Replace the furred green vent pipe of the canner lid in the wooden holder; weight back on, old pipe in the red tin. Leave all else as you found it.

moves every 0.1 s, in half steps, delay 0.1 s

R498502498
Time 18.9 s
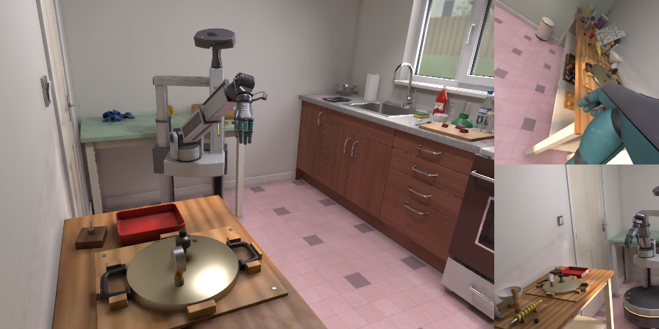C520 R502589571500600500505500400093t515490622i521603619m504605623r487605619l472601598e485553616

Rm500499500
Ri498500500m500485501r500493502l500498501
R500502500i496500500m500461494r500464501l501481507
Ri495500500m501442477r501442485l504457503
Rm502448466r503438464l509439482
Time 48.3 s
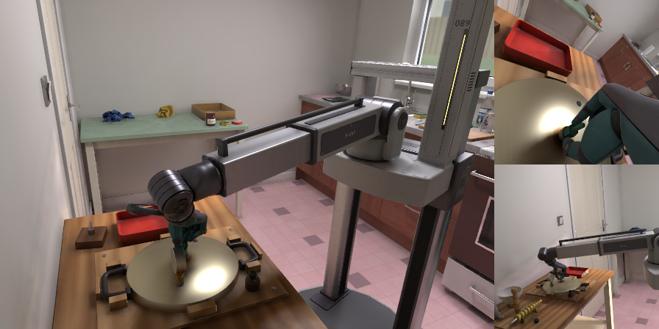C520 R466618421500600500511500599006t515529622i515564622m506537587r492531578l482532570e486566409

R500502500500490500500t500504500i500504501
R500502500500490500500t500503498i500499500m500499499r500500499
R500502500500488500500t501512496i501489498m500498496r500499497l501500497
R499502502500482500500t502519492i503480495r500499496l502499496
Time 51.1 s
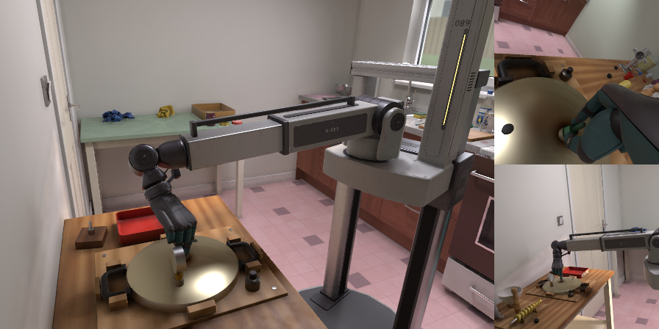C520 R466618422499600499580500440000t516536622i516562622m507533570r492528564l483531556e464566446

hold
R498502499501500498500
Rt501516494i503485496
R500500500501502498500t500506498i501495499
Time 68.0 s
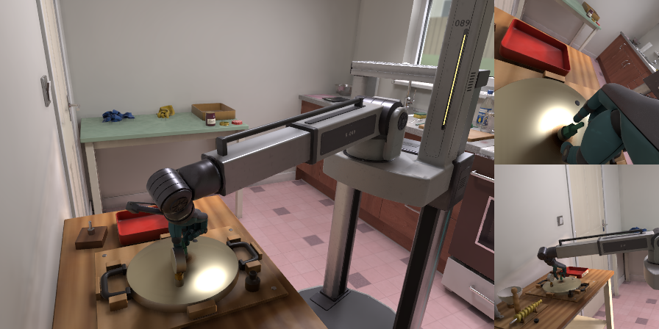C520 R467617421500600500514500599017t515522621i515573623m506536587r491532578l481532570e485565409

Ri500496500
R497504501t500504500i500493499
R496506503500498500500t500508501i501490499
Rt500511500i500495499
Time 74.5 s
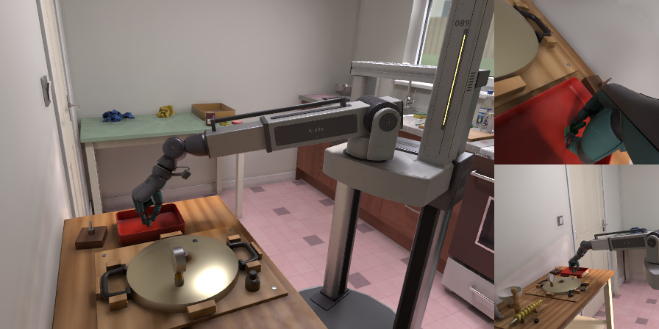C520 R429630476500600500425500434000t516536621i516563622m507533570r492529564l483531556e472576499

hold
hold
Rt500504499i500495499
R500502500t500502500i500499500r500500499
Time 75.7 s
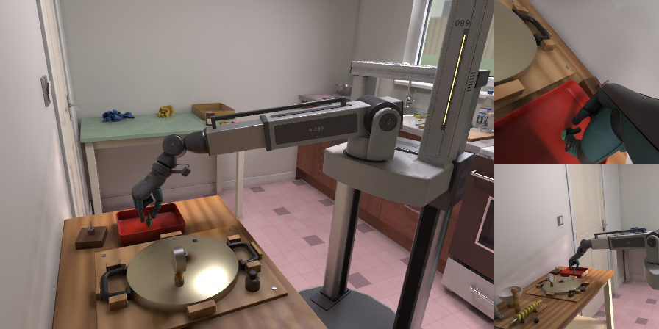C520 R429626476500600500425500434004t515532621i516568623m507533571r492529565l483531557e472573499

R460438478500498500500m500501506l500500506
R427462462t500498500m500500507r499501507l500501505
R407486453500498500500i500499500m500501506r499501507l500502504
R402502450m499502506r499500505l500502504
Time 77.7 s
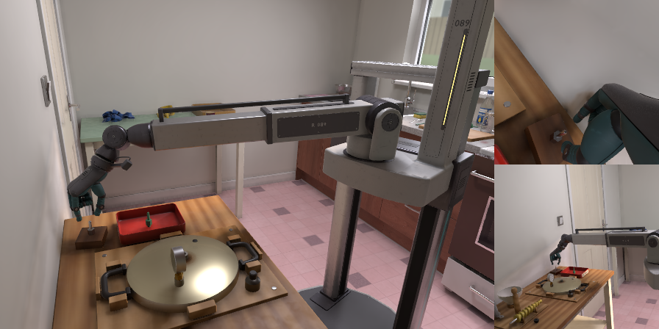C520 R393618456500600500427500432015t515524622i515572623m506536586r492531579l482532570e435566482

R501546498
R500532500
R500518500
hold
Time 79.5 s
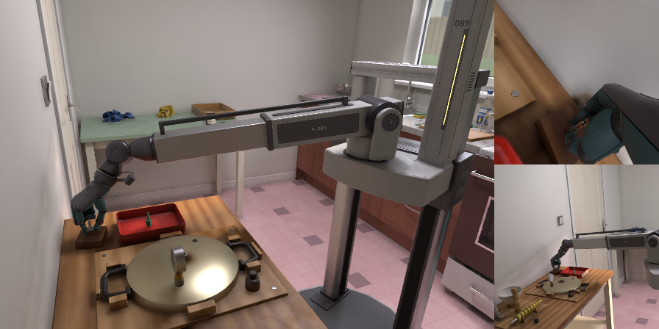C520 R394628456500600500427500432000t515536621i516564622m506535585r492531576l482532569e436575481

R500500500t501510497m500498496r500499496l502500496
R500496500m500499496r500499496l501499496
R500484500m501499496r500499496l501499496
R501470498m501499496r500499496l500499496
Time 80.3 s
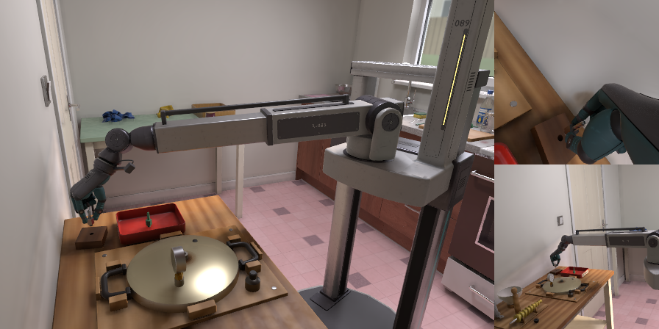C520 R396617455500600500427500431000t515537621i516564622m507532575r492529568l483530559e437565481

R592474457500466500500m500500497r500500497l500501499
R597488453500460500500
R599492454501456498500
R599492454499452497500m500500498r500501497
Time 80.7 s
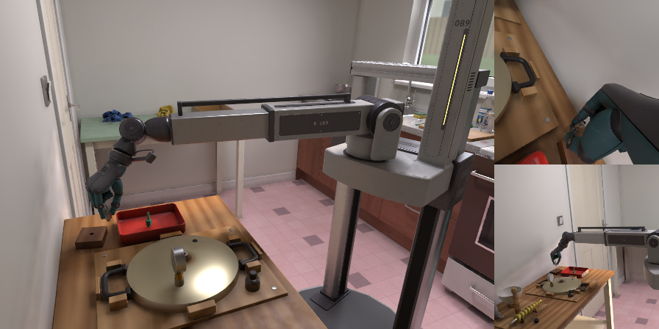C520 R414609446499600500445500417000t515537621i516564622m507532572r492528565l483531557e451559477

R600494452498448499500
R600494452498448499500
R600494452499448497500
R599494454499448497500
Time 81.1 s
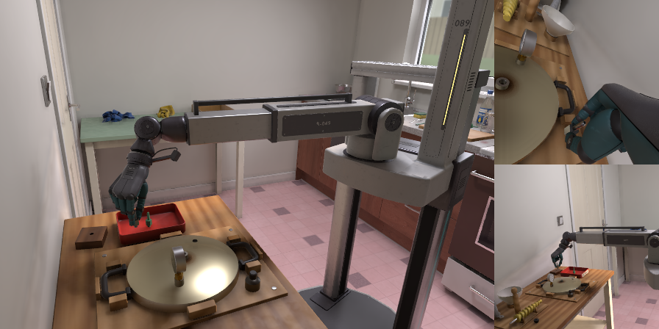C520 R436607436499600500479500402000t515537621i516564622m507532570r492529564l483531557e462557471

R599494454499450497500
R596498455501452498500
R584512460501458498500
R566528468499464497500
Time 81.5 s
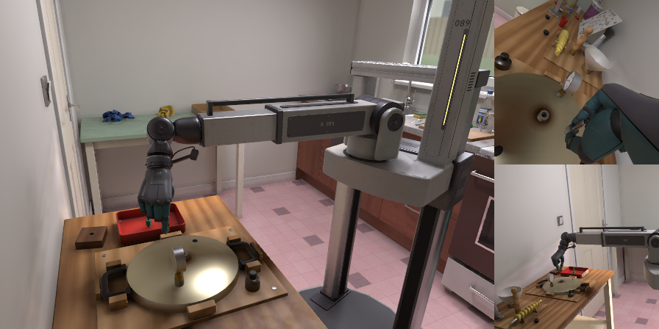C520 R457605426499600500516500401000t515537621i516564622m507532570r492529564l483531557e472555462

R536536481499472497500
R510538494499482497500
R500524500
R500510500500498500500
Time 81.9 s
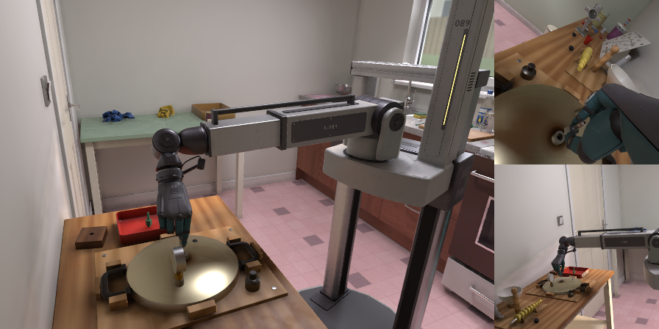C520 R466611422500600500535500406000t515537621i516564622m507532570r492529564l483531557e475561456

hold
Rt502511496
hold
R499506502
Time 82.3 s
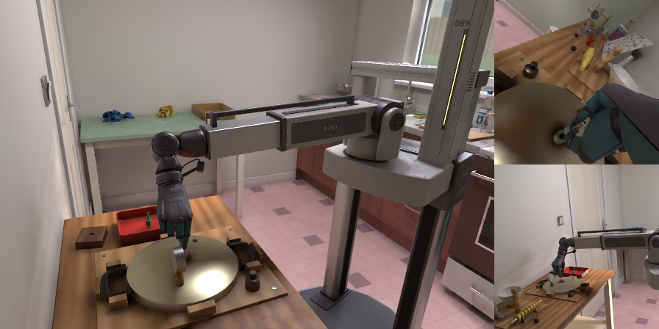C520 R466613422500600500537500407000t515537621i516564622m507532570r492529564l483531557e475562456

R499512502
R499514502
R499512502
R498512499
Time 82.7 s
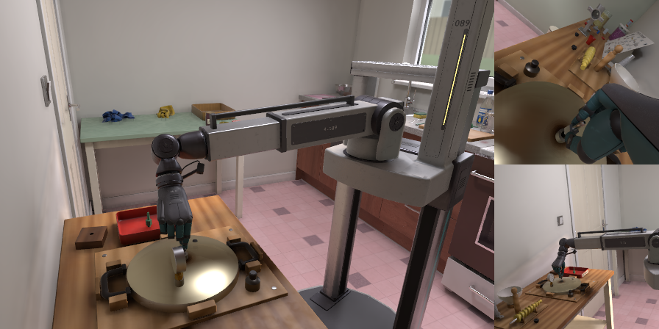C520 R466614422500600500537500407000t516537621i516564622m507532570r492529564l483531557e475563456

R498514499
R500512500
R500512500
R500510500
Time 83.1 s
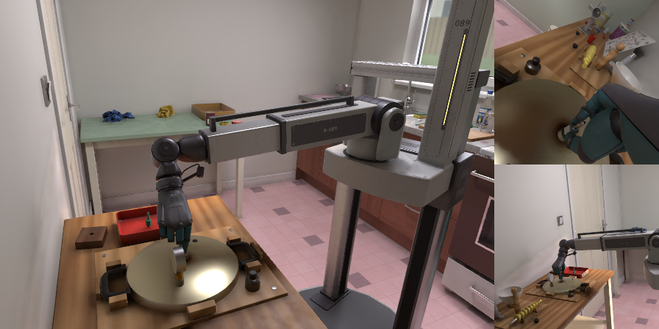C520 R466617422500600500537500407000t516537621i516564622m507532570r492529564l483531557e475565456

R500508500
R500502500
hold
hold
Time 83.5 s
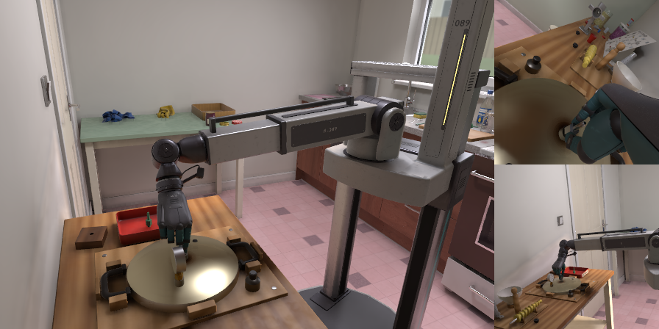C520 R466617422500600500537500407000t515537621i516563622m507532570r492529564l483531557e475565456

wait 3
R501502498500512500500t502513495i502487497
R501502498500526500500t503517492i503483495
R503502499500546500500t503518492i503483495
R503502499500566500500
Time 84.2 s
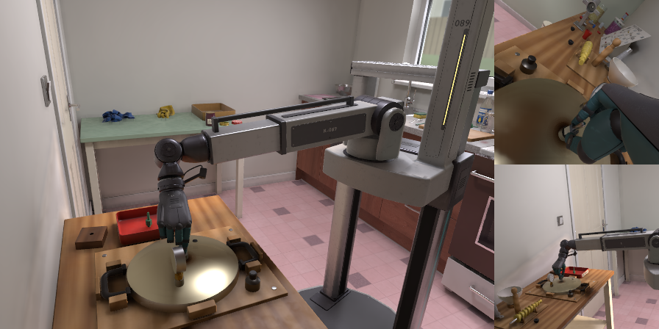C520 R466617422500600500528500404000t515537621i516563622m507532570r492529564l483531557e477565457

R503502499500588500500t503519492
R503504499500602500500
R503504499502608501500
R503502499502610501500
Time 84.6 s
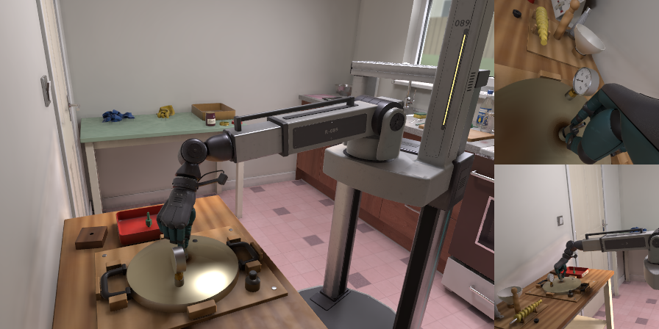C520 R466617422501600500467500405000t514537621i517562622m507532570r492529564l483531557e494565460

R502502496501608503500t506518492i502483495
R502504496501606503500
R502504496501606503500
R500502496501608503500
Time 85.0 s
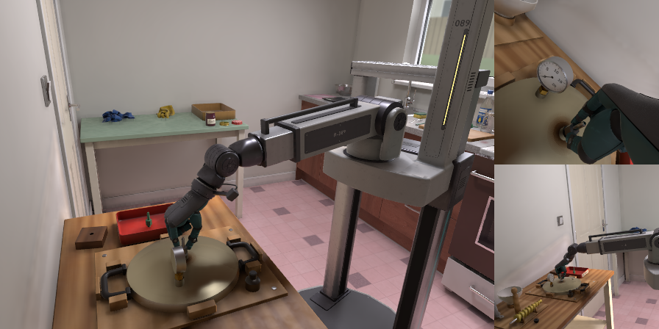C520 R467617422501600500409501458000t515537621i517563622m507532570r492529564l483531557e510565451

R499502497502610501500
R499502497502610501500
R497502496502610501500
R497502496503610499500
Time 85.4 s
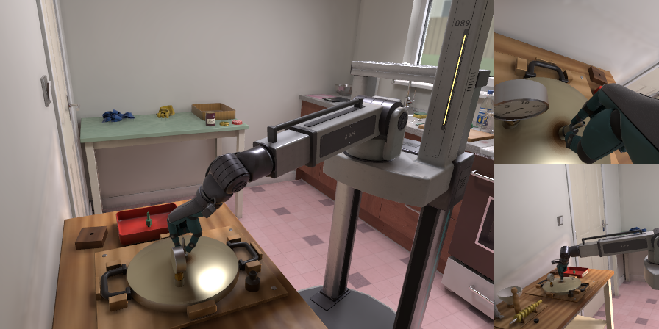C520 R467617422501600499407501537000t516537621i517563622m507532570r492529564l483531557e513565432

R497502496503610499500
R497504496503610499500
R496502498501610498500
R496502498502604496500
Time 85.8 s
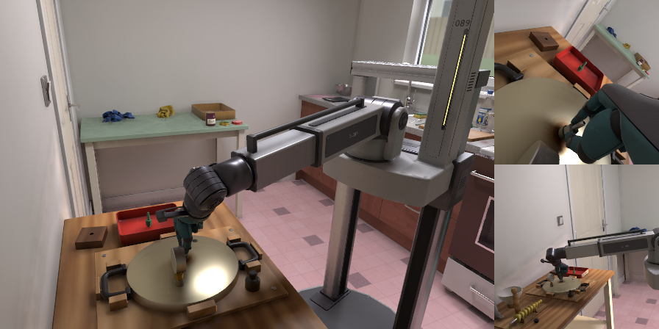C520 R467617421499600499454501589000t516537621i517563622m507532570r492529564l483531557e499565414

R498502499504568497500
R497502501501526498500
R499502502
hold
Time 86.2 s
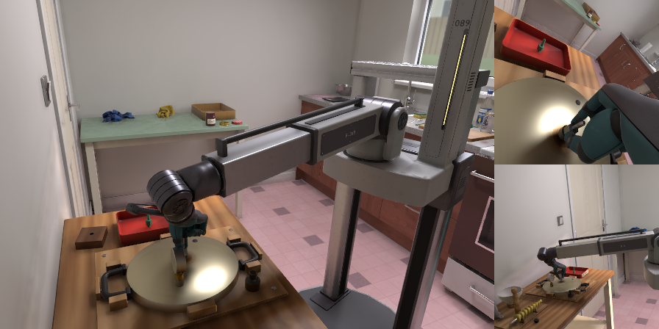C520 R467617421500600500514500599000t517537621i517563622m507532570r492529564l483531557e486566409

Rt503515494i501486496
Rt501506498i500495499r500500499
R500500500500498500500t500499500i500501500r500500501l501500500
R500500500500494500500r499500500l499500500
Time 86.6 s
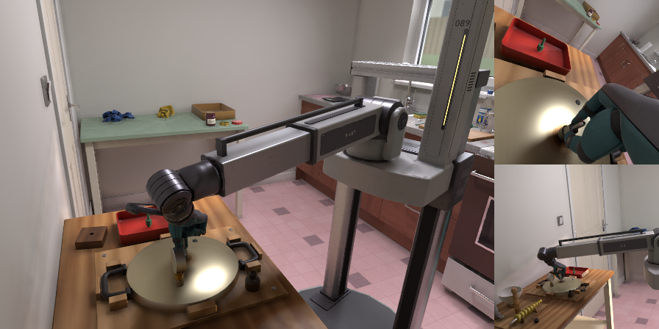C520 R467617421500600500514500599000t517537621i516563622m507532570r492529564l483531557e485565409

R500500500500490500500i501501500r500500499l499500500
R500500500500480500500t500500499r500500499l500500501
R499502502500468500500t500498499i500502500l501500500
R499502502500446500500t499491500i499508500m500500504r500500503l501500502
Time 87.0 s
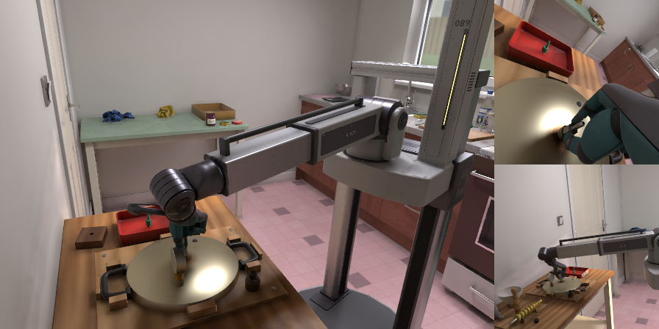C520 R467617421500600500508500600000t517535621i517565622m507532570r492529564l482531556e488565409

R500502500500424500500t499487500i499509500m500502509r499501506l500500508
R502502501499408502500t499489501m499503510l500500506
R501504503499402502500t499495501i499503501m499503509r499499506l500501508
R501504503499400502500i499500501m499502508r500500506
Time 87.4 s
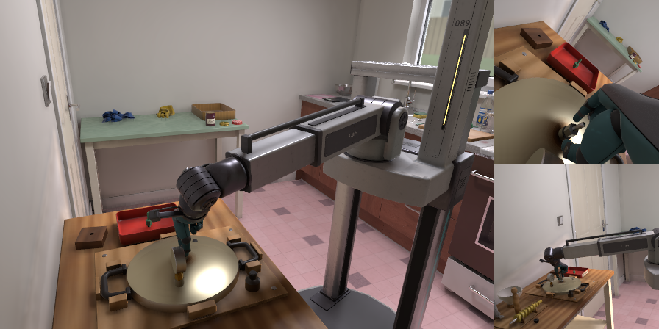C520 R467617421501600500454501589015t516524621i516574623m507534578r492530569l482531562e501565415

R502502501499400502500i499498500m500501503l500502504
R501502503499400502500m500501503r500501503l500501502
R499502502497398501500i500498500m500501503r500501502l500501502
R499502502497398501500m500501502l500500504
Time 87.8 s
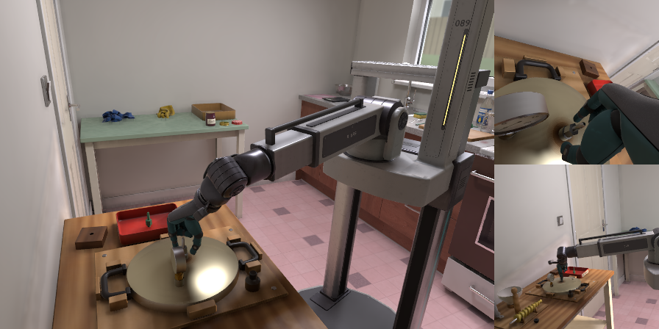C520 R467617422501600501406501533016t515523622i515573623m506536584r492530575l482532567e513565432

R499502502497400501500m500500502r500501502
R499502502497400501500l500500502
R496502503497400501500l500500501
R495502502497400501500
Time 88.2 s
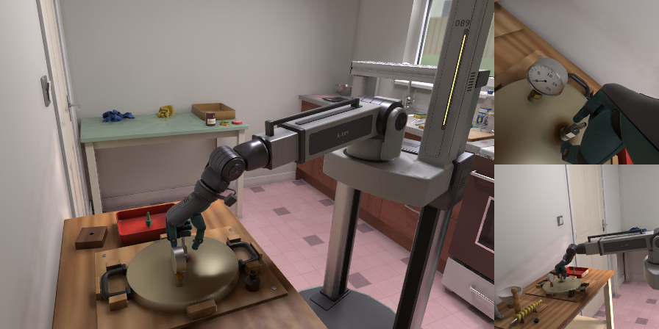C520 R467617422501600501409501459016t515523622i515572623m506536587r492531578l482532570e511565450

R496500500496400498500
R497500501496398498500
R496500500496398498500
R496502498498398499500
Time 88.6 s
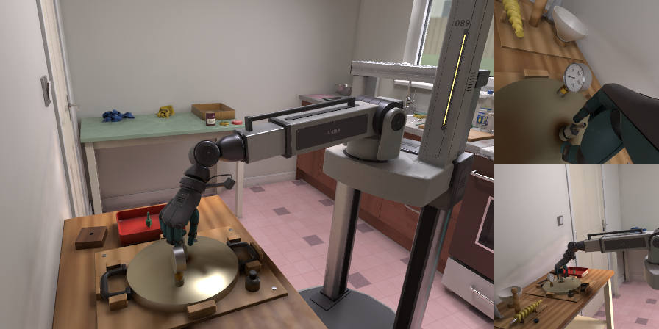C520 R467617422500600501453501412016t515523622i515572623m506536587r492531578l482532570e496565459

R496502498498398499500
R498502499499400497500
R498502499499400497500
R499502497499398497500
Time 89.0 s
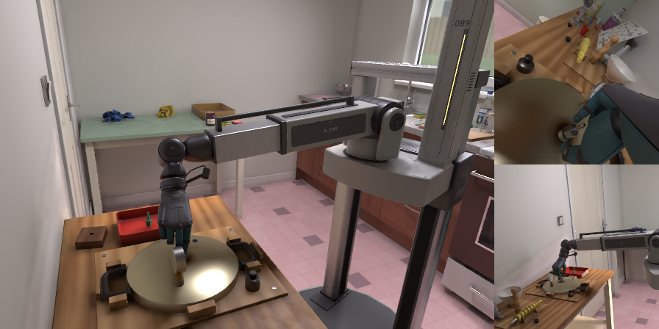C520 R466617422499600500536501407016t515523622i515572623m506536587r492531578l482532570e476565456

R499502497500402496500
R498502499502436496500
R498500499
R500500500501496498500
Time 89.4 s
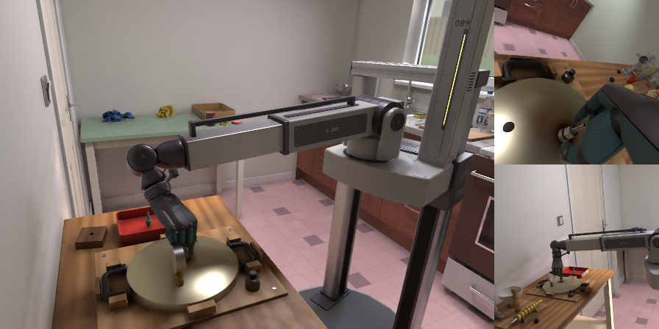C520 R466617422499600500585500447016t515523622i515572623m506536587r492531578l482532570e463565444

hold
Rt500502500i500494500
R498504499500504500500t500505500i500491499
R498506499500508500500t500508500
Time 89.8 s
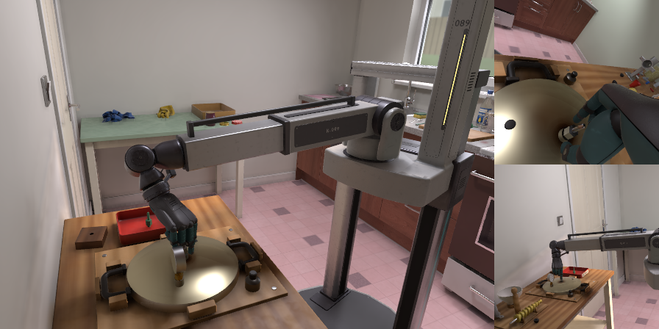C520 R466617422500600500586500449016t515523622i515572623m506536587r492531578l482532570e463565443

R498504499500510500500t500511500i501495499
R500502500500510500500t500505500i500498500
R500502500500510500500t500504500i500504501
R500502500500510500500t500501499i500503500
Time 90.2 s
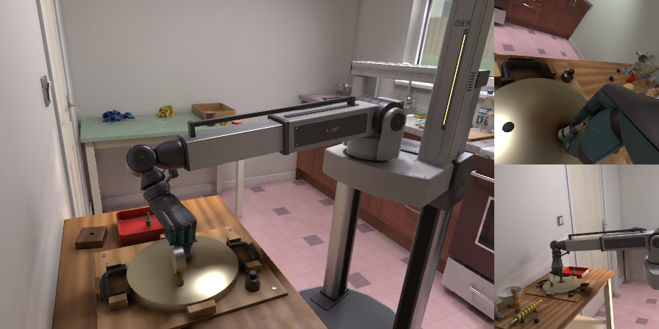C520 R466617422500600500582500443002t515533622i516564622m506536587r492531578l482532570e463566445

R499502502500512500500t501510497i501493499m500499497r500500498l501500499
R499502502500516500500t501518493i502483496m500498496r500499496l501499496
R500504500500532500500t502520492i503480495m500498496l502499496
R500504500500554500500m500498496r500499496l502499496
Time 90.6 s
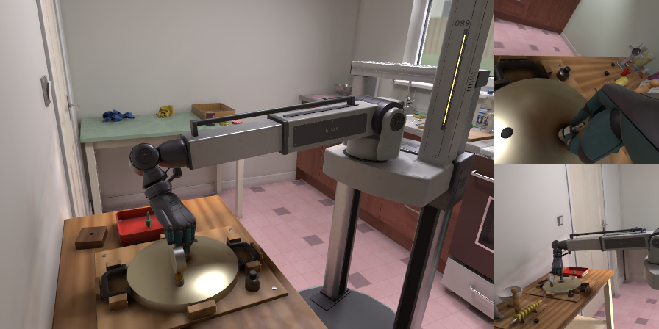C520 R466617422500600500577500437000t515535621i516563622m506536586r492531577l482532570e465565447

R500502500500578500500t503520491i503481494m500498496r500499496l502500496
R502502501500594500500m500498496r500499496l501499496
R502504501500600500500m501499496r500499496l501499496
R500504500499602502500m501499496r500499496l500499496
